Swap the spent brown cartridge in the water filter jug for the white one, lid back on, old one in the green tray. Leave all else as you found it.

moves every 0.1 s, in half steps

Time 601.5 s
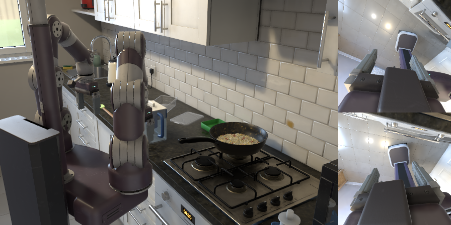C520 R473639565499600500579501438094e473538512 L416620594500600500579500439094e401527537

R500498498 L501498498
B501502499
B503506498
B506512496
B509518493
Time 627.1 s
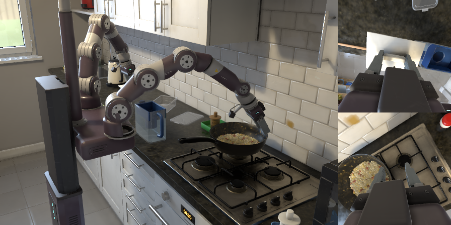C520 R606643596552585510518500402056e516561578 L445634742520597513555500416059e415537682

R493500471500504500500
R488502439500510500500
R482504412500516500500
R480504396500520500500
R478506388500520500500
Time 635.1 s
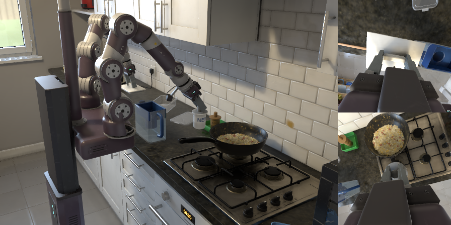C520 R537622607553581525543499410021e460529569 L445634742520597513555500416059e415537682

R421500602502462500500
R418500599502462501500
R414500598502462501500
R413500596500460502500
R409500595500460502500
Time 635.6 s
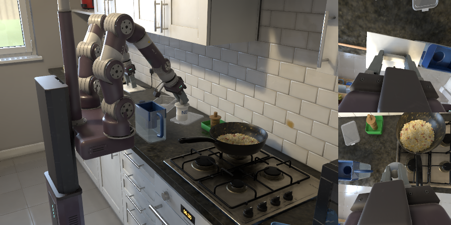C520 R517621631542581540570499429021e457529570 L445634742520597514555500416059e415537682

R408502591502462501500
R403502588502462501500
R402502584502462501500
R402500584502462501500
R402500582502464501500
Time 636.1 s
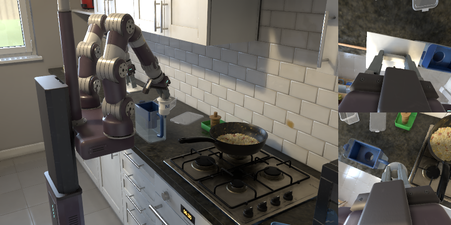C520 R495622652527581552589500454021e457529575 L445634742520597514555500416059e415537682

R402500582502464501500
R403502578500466500500
R408500573500470500500
R427498556502478501500
R449498536502484501500
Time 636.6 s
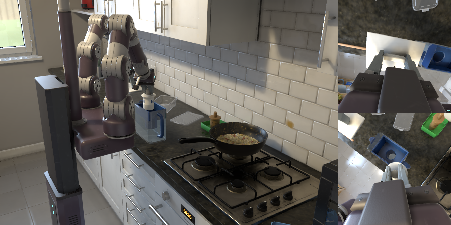C520 R475622670514581557597500477021e456531584 L445634742520597513555500416059e415537682

R470498519502490501500
R484500510
R491498504
hold
hold
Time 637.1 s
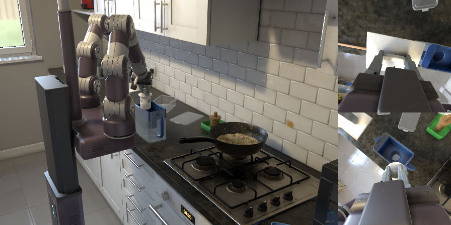C520 R472622673512581558598500480021e456531587 L445634742520597513555500416059e415537682

hold
hold
hold
R501498494
R503500493
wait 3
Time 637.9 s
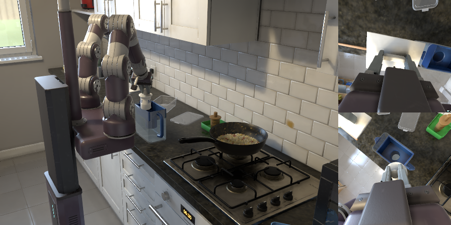C520 R472623672512581558598500480021e456531587 L445634742520597513555500416059e415537682

R503498522
R510502551
R515504575
R518506586
R516522580
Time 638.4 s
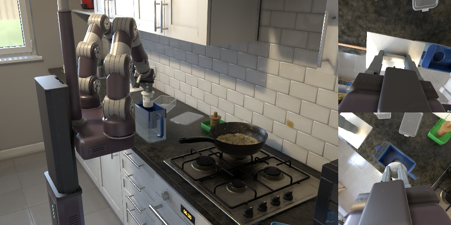C520 R475624686511581557598500480021e458535599 L445634742520597514555500416059e415537682

R513540565
R507558537
R502566510
R499558496
R499542494
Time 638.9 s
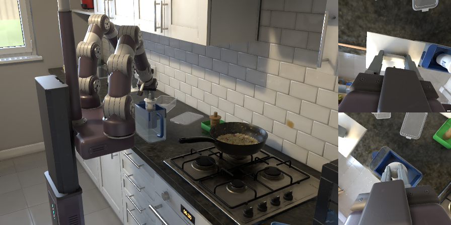C520 R477638696512581557598500480021e461544612 L445634742520597513555500416059e415537681

R499530496
R499530496
R499536496e499534506 Le500498502
R497546497e499546504 Le500496502
R497548497
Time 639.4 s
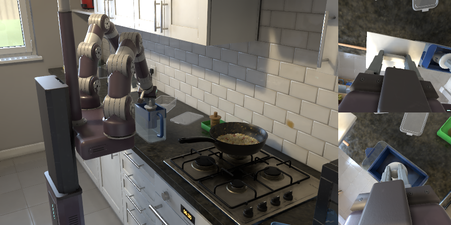C520 R477648696512581558598500480021e461552615 L445634742520597513555500416059e415537682

R499548494
R499546494
R499540494
R499524496
hold
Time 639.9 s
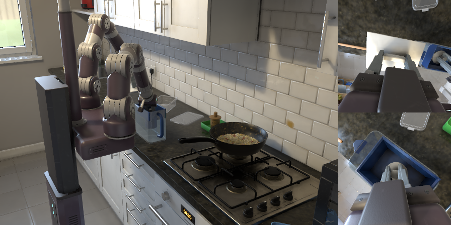C520 R477659696512581558598500480021e461563615 L445634742520597513555500416059e415537682

hold
hold
R499506494500500500511
hold
hold
hold
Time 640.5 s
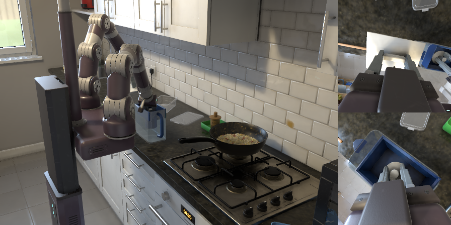C520 R477659696512580558598500480031e461563614 L445634742520597513555500416059e415537682

R499490494
R498468492
R497438488
R495418477498500500500
R492416465494500501500e496406484 Le500502500
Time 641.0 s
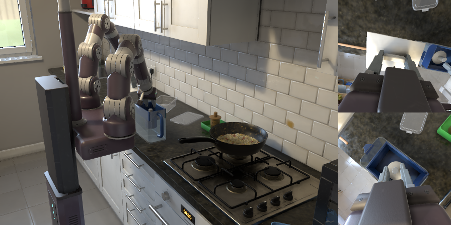C520 R476646693512581557598500480032e461553612 L445634742520597513555500416059e415537682

R489428453492500502500e495416477 Le500504500
R489450453494500501500
R492470465496500501500
R495482479496500501500
R497488488
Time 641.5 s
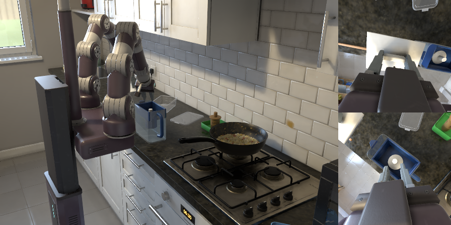C520 R475636685511584554598500480032e459539605 L445634742520597513555500416059e415537682

R498494492
hold
R499496496
hold
hold
R499498496
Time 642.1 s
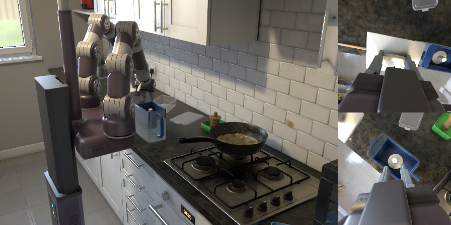C520 R474636684511584554598500480032e459539605 L445634742520597513555500416059e415537682

hold
hold
R519496475496506501540 L514498472
R541494454494512501540 L533498447500498500500
R560490431490518502540 L548498423
R571490418488522503522 L557498407500498500500
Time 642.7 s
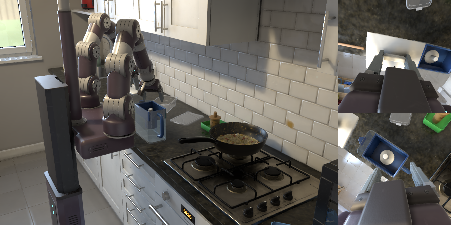C520 R483634675514587548596500471093e461536600 L453635731520597514556501417059e417535676

R578488412489526505500 L561498402
R578490412487528505500 L560498404
R577490415487528505500 L560500404498502499500
R575490417486528503500 L560500404498504499500
R563490428488526503500 L562500404498506499500
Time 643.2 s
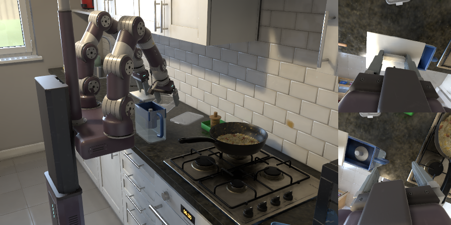C520 R502632654520592535586501450093e465533590 L468635707519597514555501417059e420532664

R549492444492520502500 L560504404
R525496467496512501500 L545520426498504499500
R509498486 L528536452
L512540479
L503536493
